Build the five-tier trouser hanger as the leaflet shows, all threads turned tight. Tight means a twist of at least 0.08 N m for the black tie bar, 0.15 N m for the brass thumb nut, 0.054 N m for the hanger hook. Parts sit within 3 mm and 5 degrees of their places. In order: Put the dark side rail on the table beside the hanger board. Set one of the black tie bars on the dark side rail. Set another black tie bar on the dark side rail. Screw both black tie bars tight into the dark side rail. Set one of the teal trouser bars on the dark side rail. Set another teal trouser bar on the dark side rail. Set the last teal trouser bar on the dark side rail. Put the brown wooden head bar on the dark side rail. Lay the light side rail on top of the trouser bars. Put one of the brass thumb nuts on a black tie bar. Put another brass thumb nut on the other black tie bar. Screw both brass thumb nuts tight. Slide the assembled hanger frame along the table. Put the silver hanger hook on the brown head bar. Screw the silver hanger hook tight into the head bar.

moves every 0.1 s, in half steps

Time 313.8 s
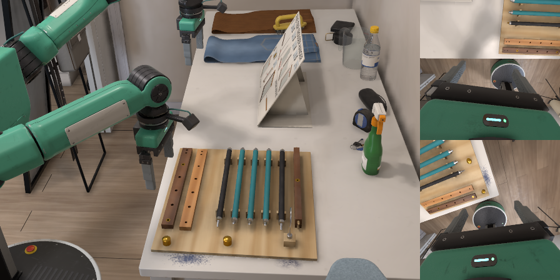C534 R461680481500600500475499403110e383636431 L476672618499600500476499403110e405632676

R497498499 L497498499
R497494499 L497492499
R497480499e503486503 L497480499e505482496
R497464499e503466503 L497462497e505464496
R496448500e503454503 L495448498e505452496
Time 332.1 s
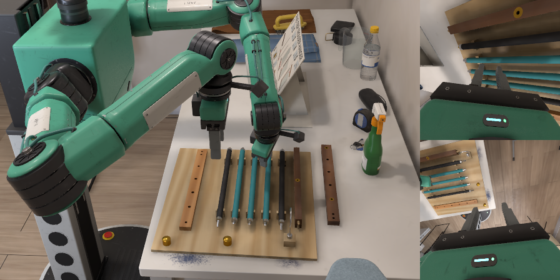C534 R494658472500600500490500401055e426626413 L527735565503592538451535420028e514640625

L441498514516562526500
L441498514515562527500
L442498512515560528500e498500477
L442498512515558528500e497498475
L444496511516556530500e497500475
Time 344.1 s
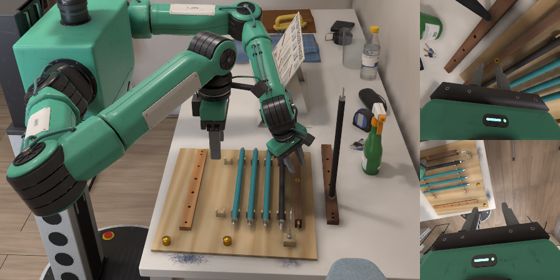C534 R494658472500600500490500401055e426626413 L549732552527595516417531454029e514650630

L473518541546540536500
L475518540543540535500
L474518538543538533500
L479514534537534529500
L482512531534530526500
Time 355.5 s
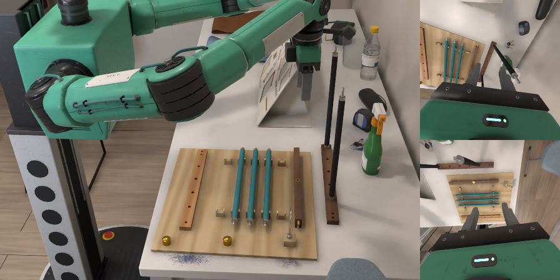C534 R547653521499600499504499400055e478611455 L561663599511599499599490512044e507647670

R595492583501494497500 L533444496498454522500e502358467
R600494575501494497500 L559456492500464517500e499352458
R591506553499494498500 L577468498499472509500e508408437
R580528523 L574502493e518484431
R559542498 L555528494e517514450
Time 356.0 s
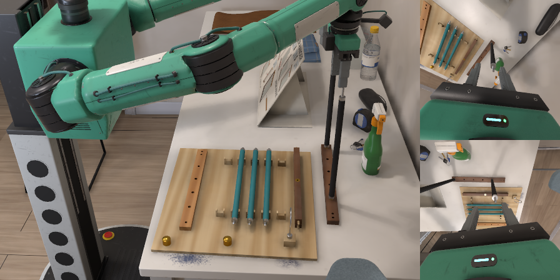C534 R571656535499600500508500400055e493614484 L577658597499600499593501536044e509626657

R529542493 L528536495e508514477
R504530494 L506528498e504514494
L496512501
hold
hold
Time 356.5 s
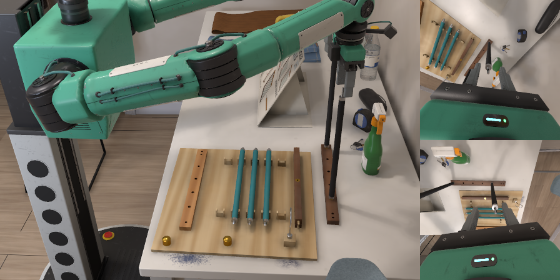C534 R573661535500600499508499400055e494617485 L579662597500600499594500535044e510628656

R499500498 L497500499
hold
hold
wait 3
R496498495 L497498499
hold
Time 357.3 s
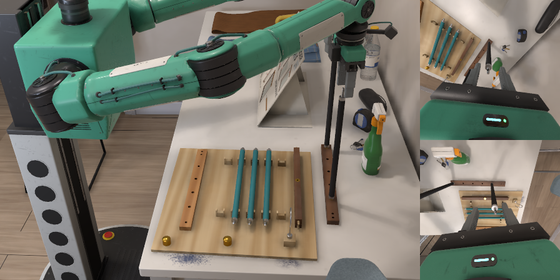C534 R573662534500600499508499400055e494617485 L579663597500600499594500535044e510629656

hold
hold
L497498499
R496500500
R493512492 L497502497500504500500
R490528485502498499484 L494508496500508500497
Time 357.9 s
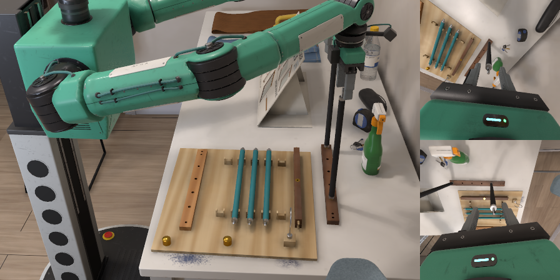C534 R572663533500600499508499400053e494618484 L579663597500600499594500533044e510629656

R490542485502496499500 L493520494502510499500
R492548490501498502485 L494530496502510499500
R495548498 L495538498500508500492
R498540501500500500500 L496540500500504500487
R498522501 L496534500500500500500
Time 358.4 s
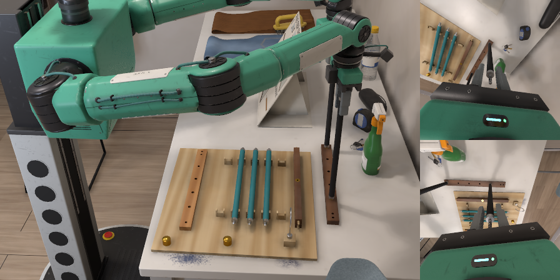C534 R572675532500600500510500400028e494624479 L579672596500600500596500527028e510633657

L496528500
R495498498 L497514499
hold
L497498499
R497498499500500500482 L496498500500500500482
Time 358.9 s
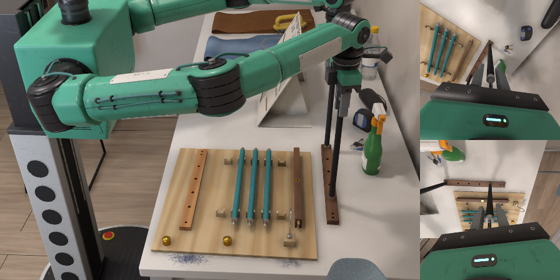C534 R572676532500600500510500400026e494624479 L579675596500600500596500527028e511635658

hold
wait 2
R497498499502500499494
L497498499500500500494
hold
hold
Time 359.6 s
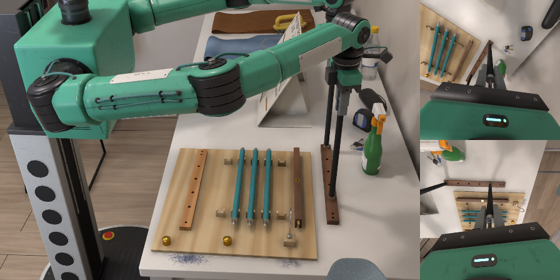C534 R572676532500600500510500400015e494624479 L579675596500600500596500527015e511635658

R498498501500550500500 L497498499500550500500
R498498501500598500500e502492512 L497498499500600500500e499498492
R497498499500622500500 L498498501502622499500
R496498500500622500500 L498498501501622497500
R497498499500622500500 L497498499502622499500
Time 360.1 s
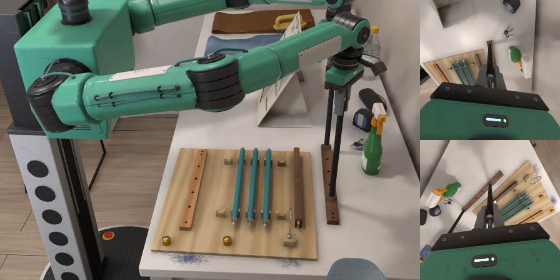C534 R572676532500600500429500430015e494622479 L579675596500600500582500442015e511636658

R497498499500622500500 L497498499502622499500e500498494
R497498499500624500500 L497498499500624500500
R496498500500624500500e500490511 L497498499500624500500
R497498499500622500500 L497498499501622497500
R498498501501622502500 L497498499499622498500
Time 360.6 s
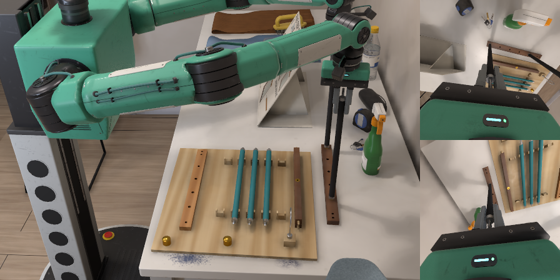C534 R572676531500600500406500533015e493619480 L579675596500600500484500401015e511636657

R496498501501622502500 L497498499500622500500e503500490
R496498501500622500500 L497498499500624500500
R496498500500624500500e501486514 L496498500502624499500
R496498500501624502500 L496498500501624497500
R496498501501624502500 L497498499502624499500e500500494
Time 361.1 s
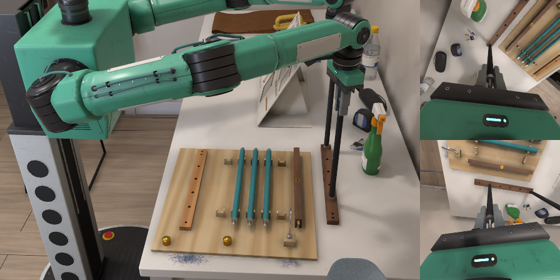C534 R571676532500600500489500599015e492615482 L579675596500600500404500471015e511636658

R498498501501622502500 L497498499500622500500
R497498499501622502500 L497498499502622499500
R497498499501624502500 L497498499501622497500e503502492
R496498501501622502500 L497498499499622498500
R496498501500622500500e499486520 L497498499499624498500
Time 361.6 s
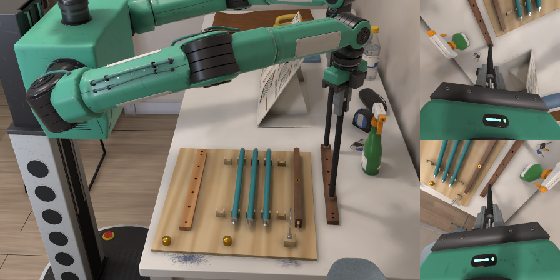C534 R572676532500600500584500554015e491611484 L579675596499600500431499573015e511636657

R497498499500624500500 L497498499501624497500e503502492
R497498499500624500500 L497498499501622497500
R497498499501622502500 L497498499499622498500e502500495
R497498499501612502500 L497498499500614500500
R497498499499572503500 L497498499500574500500
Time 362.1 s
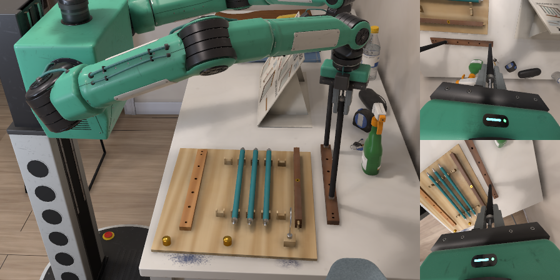C534 R572676532500600501589500454015e490605487 L579675596499600500529500596015e511636657

R497498499498530501500
hold
R496498500500500500500
hold
hold
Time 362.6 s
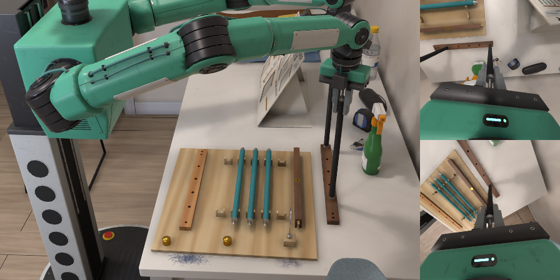C534 R572676532500600500586500449015e490605487 L579675596499600500534500594015e511637657

R497498499500452500510 L497498499500452500510
R497498499500404500500 L497498499500404500500e503496490
R497500497500382500500 L497498499500384500500
R497500499499380498500 L497496499500382500500
R497498499499382498500 L498498501500380500500e502502493
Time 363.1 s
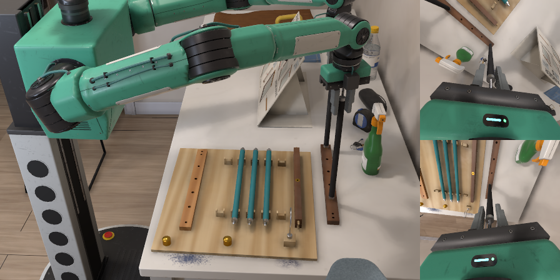C534 R572676532500600500594500534025e491609485 L579675596499600500450500587025e511636657

R497498499499382498500 L498498501500380500500
R497498499499380498500 L496498500500380500500
R496498500499380498500e507518502 L496498500500380500500e505500492
R498498501500380500500 L497498499500380500500
R498496501499380498500 L498496501500380500500
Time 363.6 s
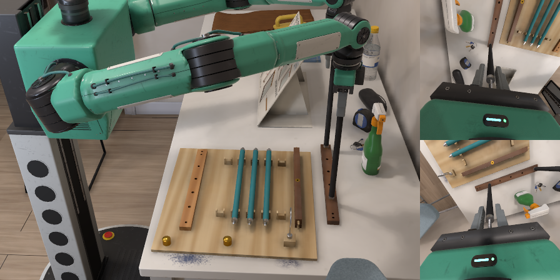C534 R572676532500600500515500599025e492613483 L579675596500600500400500496025e511636657

R497498499499380498500 L497498499501382502500e502500489
R497500497500380500500 L497498499501382502500
R497500499500380500500 L497498499500380500500
R497498499501382497500 L496500500500380500500e500500496
R496498501501380497500 L496498500500380500500
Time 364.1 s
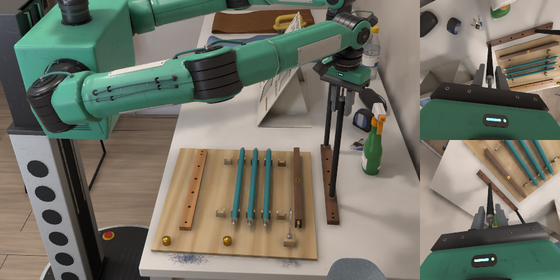C534 R572676531501600501419500559025e493617480 L579676596499600500456500410025e511636657

R496498500499382498500e506514504 L497496499500380500500
R496498500499380498500 L497498499500380500500
R497498499500380500500 L498498501500380500500e502498493
R497498499500382500500 L498498501500382500500
R498498501499382498500 L497496499500380500500
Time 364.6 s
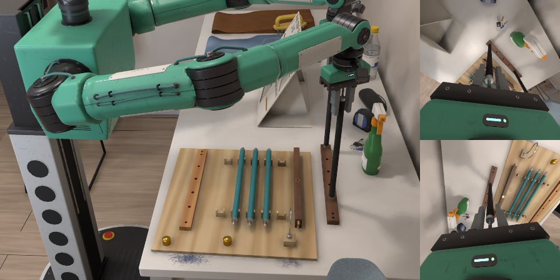C534 R572676532500600501410501457025e493621479 L579675596499600500559501419025e511635657

R497498499499380498500 L496498500500380500500e503502492
R497498499499380498500 L496498500499380498500
R497498499500382500500 L498498501499382498500e502496495
R496500500500388500500 L497498499500388500500
R497498499499424498500 L497496499500424500500
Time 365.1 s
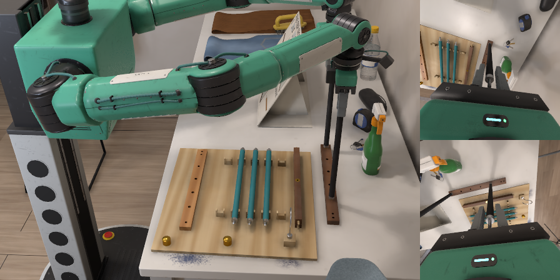C534 R572676532500600501491501400025e494624479 L579675596499600500600501510025e511635657

R497498499499474498484 L497498499500474500484
R496498501500538500500e502494510 L498498501500540500500
R496498501501590502500 L496498500500592500500
R496498500501616502500 L496498500500616500500
R497498499501620502500 L497498499500620500500e500500494
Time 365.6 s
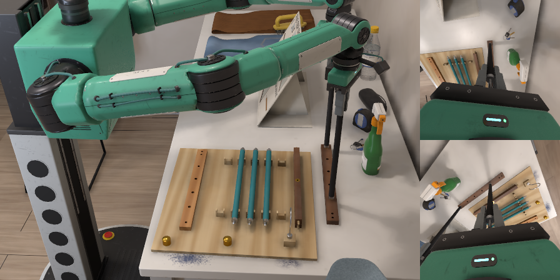C534 R572676532500600500438500422015e494622479 L579675596499600500588501453015e511636657

R497498499503620501493 L498498501500620500494
R498498501502620499500 L498498501500620500500
R498498501502622499500 L497498499500620500500
R498498501502622499500e500488511 L497498499500620500500e502500493
R498498501502620499500 L497498499500620500500
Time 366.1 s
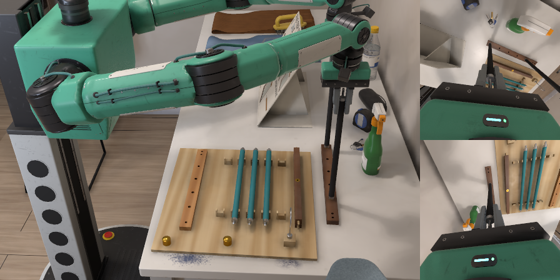C534 R572676532500600500402500519015e493619480 L579675596499600500500500400015e511636657

R498498501500620500500 L497498499500620500500
R497498499500620500500 L497498499500622500500e503502490
R497498499500620500500 L497498499499622498500
R496498500500620500500 L497498497499620498500
R496498501501620502500 L497498497499620498500e503500492
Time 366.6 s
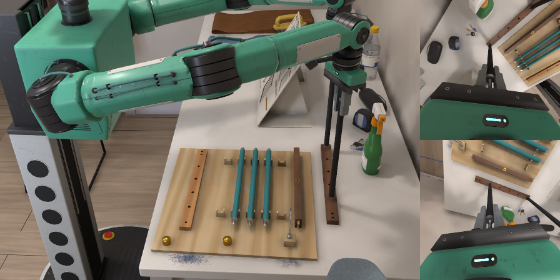C534 R572676532501600500472500596015e492616481 L579675596499600501411499455015e511636657

R498498501503620501500 L497498497500620500500
R498498501503620501500e500486517 L497498497500620500500
R497498499501622502500 L497498497499622498500
R496498500500620500500 L497500497499620498500e502504495
R496498501500620500500 L497500499499620498500
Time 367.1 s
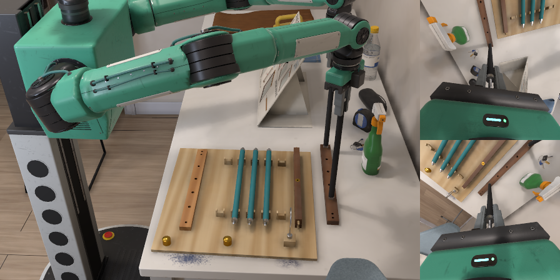C534 R572676532500600499572500569015e491611483 L579675596499600501419499558015e511636657

R498498501503620501500 L497498499499620498500e502500495
R498498501503620501500 L497498499499620498500
R498498501503620501500 L497498499499620498500
R497498499503620501500 L497498499499622498500e503498492
R496498500501612502500 L497498499499612498500
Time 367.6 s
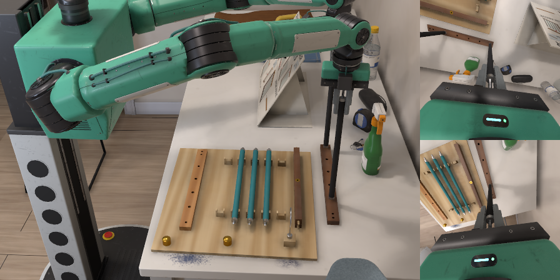C534 R572676532500600500595500469015e490607486 L579676596499600500514500599015e511636657

R496498500500572500500 L497498499499572498500
R497498499500528500500
R497498499
hold
R497498499500492500510 L497498499500492500510
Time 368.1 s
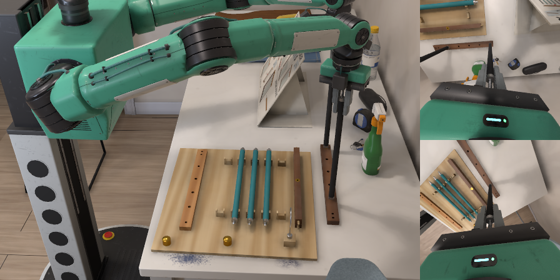C534 R572676532500600500586500450015e490606487 L579676596499600500534500594015e511636657

R497498499500452500500 L497498499500452500500
R497498499500408500500 L497498499500408500500
R497500499500384500500e509522495 L498498501500386500500e499498492
R497500499499380498500 L497498499500382500500
R496498500501382497500 L497496499500380500500
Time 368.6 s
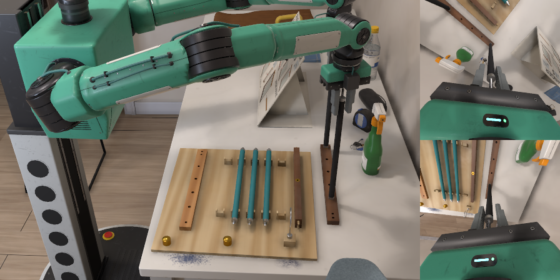C534 R572676532500600500594500534025e491609485 L579675596499600500450500587025e511636657

R496498500502380499500 L496500500500380500500e505504490
R497498499499380498500 L497498499500380500500
R497498499499380498500 L497498499500380500500e503494490
R497498499499380498500 L496498501501380502500
R497498499499382498500 L496496501501382502500
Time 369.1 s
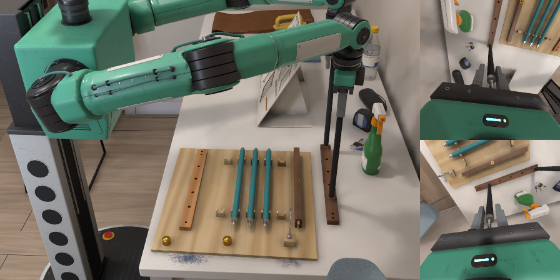C534 R572676532500600500514500599025e492614482 L579676596499600500400499497025e511636657

R497498499500380500500e505518502 L497498499500380500500
R497498499500380500500 L497498499500380500500
R498498501502382499500 L497498499500382500500e502498493
R496498500501382497500 L497498499500380500500
R496498500501382497500 L497498499500380500500
